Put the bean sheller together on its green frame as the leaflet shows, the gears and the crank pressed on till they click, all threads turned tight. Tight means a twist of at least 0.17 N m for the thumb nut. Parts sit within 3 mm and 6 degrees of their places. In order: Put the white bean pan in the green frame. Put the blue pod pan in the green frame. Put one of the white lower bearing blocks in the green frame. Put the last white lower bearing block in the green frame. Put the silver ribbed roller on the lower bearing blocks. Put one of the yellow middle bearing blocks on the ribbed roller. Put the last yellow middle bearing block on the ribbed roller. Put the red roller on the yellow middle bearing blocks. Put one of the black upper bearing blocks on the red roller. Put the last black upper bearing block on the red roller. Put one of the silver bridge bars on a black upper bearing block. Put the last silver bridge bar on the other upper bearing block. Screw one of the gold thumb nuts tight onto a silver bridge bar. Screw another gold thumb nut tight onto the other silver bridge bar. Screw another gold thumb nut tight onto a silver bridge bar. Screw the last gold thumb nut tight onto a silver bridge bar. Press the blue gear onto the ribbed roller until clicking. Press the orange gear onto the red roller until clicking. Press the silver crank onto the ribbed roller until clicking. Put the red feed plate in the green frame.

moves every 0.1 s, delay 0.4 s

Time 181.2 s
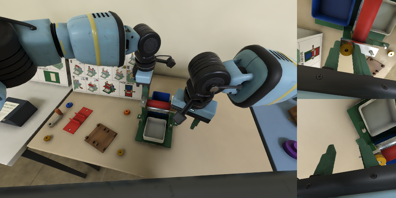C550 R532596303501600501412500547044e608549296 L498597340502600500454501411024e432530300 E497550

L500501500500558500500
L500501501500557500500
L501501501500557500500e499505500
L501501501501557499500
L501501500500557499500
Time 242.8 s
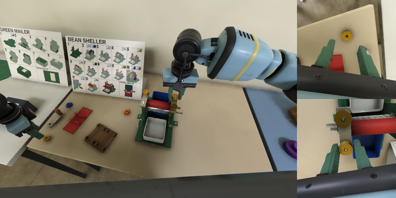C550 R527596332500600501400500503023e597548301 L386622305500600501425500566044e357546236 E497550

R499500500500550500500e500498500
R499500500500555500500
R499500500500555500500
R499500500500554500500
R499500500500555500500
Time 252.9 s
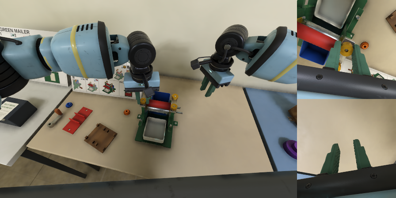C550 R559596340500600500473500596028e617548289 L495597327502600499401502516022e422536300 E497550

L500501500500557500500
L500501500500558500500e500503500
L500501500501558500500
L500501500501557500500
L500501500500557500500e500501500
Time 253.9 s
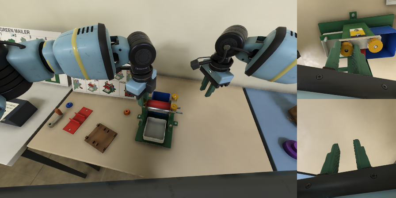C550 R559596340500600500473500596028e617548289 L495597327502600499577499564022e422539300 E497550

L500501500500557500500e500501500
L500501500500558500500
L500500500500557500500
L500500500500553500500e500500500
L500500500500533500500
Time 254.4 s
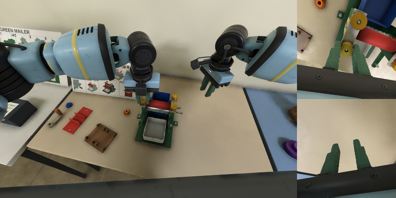C550 R559596340500600500473500596028e617548289 L495597327501600500596499472022e422540300 E497550

L500500500500512500500
hold
hold
L499500500500500500510
hold
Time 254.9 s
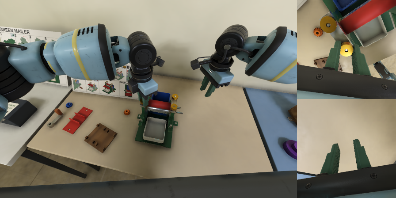C550 R559596340500600500473500596028e617548289 L495597327501600500553499415022e422540300 E497550

hold
hold
L501500500500496500500
L501500500500476500500
L500499500500455500500
L500499500500446500500e500497500
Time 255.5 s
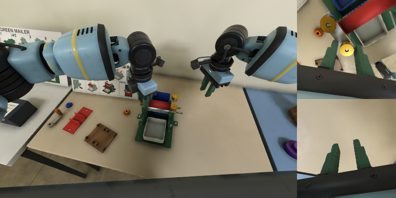C550 R559596340500600500473500596028e617548289 L495597327501600500553499415032e422540300 E497550

L500500500500444500500
L500500500500443500500
L500500500500443500500e498497499
L500500500500444500500
L500500500500444500500
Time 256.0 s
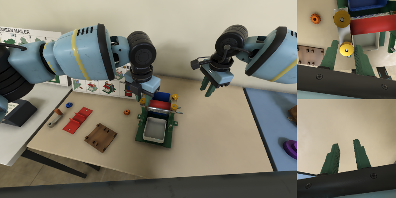C550 R559596340500600500473500596028e617548289 L495597327501600500594499466032e422539300 E497550

L500501500500443500500e500498500
L500500500500443500500
L500499500500444500500
L500500500500444500500e501497500
L500500500500444500500
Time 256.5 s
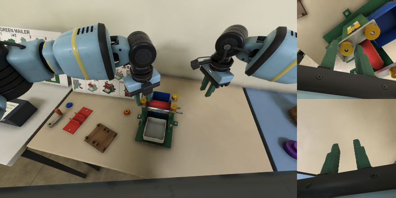C550 R560596340500600500473500596028e617548289 L495597327502600500567499574032e422539300 E497550

L500500500500443500500
L500500500499443499500e500498500
L500500500500444499500
L500500500500444500500e501496500
L500501499499444500500
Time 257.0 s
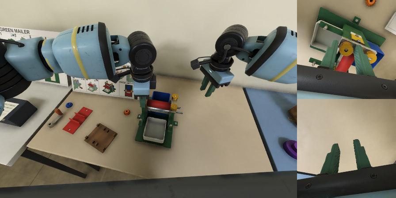C550 R559596340500600500473500596028e617548289 L495597327501600500478500598032e422538300 E497550

L500500500500443500500
L499500500500443500500e501496500
L500500500500444500500
L500500500500444500500
L500500500500443500500e499495499
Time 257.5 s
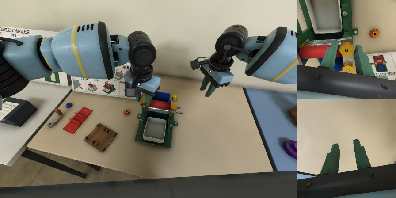C550 R559596340500600500473500596028e617548289 L495597327502600499404502528032e422537300 E497550

L500499500500443500500
L500499500500445500500
L500501500500458500500e501497500
L500501500500475500468
L500500500500488500500
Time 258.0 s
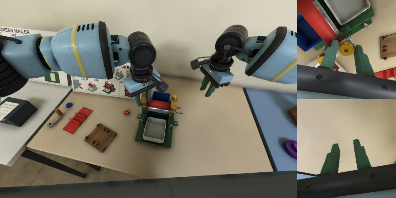C550 R559596340500600500473500596028e617548289 L495597327501600500430501429032e423534299 E497550

hold
hold
hold
hold
L500499500500524500500
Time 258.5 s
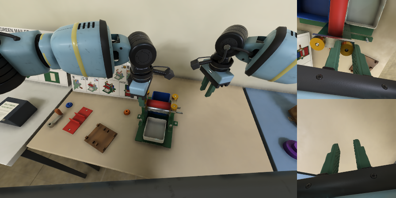C550 R559596340500600500473500596028e617548289 L495597327501600500478500403022e423533299 E497550

L500499500500547500500e499502500
L500499500500555499500
L500499500500556500500
L500499500500556500500e499502500
L500499500500556500500
L500499500500556500500
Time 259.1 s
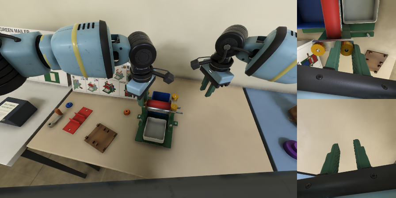C550 R559596340500600500473500596028e617548289 L495597327501600500437501422022e423535299 E497550

L500499500500556500500e500502500
L500499500500556500500
L499499500500556500500e500500500
L499499500500556500500
L499499500500556500500
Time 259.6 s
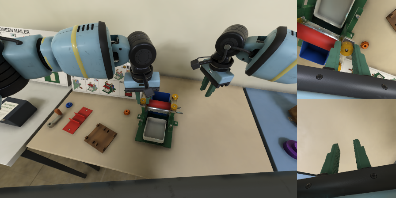C550 R559596340500600500473500596028e617548289 L495597327502600500401502516022e423537300 E497550

L499499500500555500500e499501500
L499499500500556500500
L499499500500556500500
L499499500500556500500e500501500
L499499500500556500500
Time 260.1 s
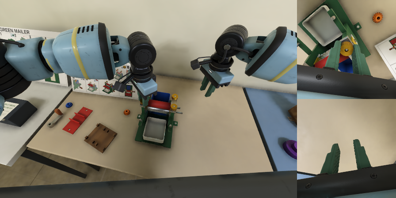C550 R559596340500600500473500596028e617548289 L495597327502600499476501597022e422538300 E497550

L499499500500556500500e500499500
L499499500500555500500
L499499500500556500500
L500499500500556500500e498500499
L500499501500556500500
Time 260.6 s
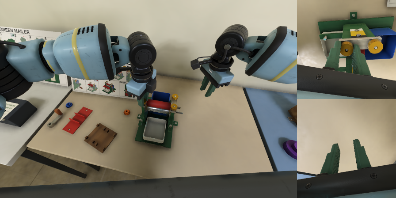C550 R559596340500600500473500596028e617548289 L495597327502600499565500576022e422539300 E497550

L500499501500556500500
L500499501500556499500e499500500
L500499500500556499500
L500499500500552500500
L500499500500532500500
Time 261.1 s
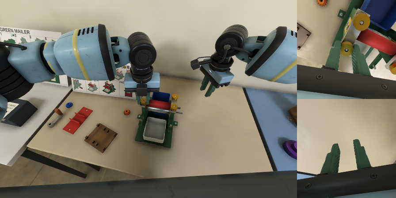C550 R560596340500600500473500596028e617548289 L495598327501600499595499470022e422541300 E497550

L500499500500511499500
hold
L500499500500500500500
L500499500500500500510
hold
